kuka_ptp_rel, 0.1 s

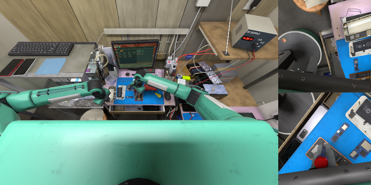R joints 46 15 -73 85 -117 85 103, 497 30 66, -20 18 -96, 65 76 1, 6. L joints 51 57 -83 127 57 -82 -44, 394 238 134, 0 0 -100, 91 -42 0, 26. Torso joints 742. Base. Head 0 60. Camera 122 2 765, 50 0 -87, 0 -100 0

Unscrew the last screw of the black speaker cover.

R: PTP_REL {A1 -1.57, A2 0.45, A3 1.42, A4 1.28, A5 -2.18, A6 -0.80, A7 9.18}
R: GRIP(0.0)
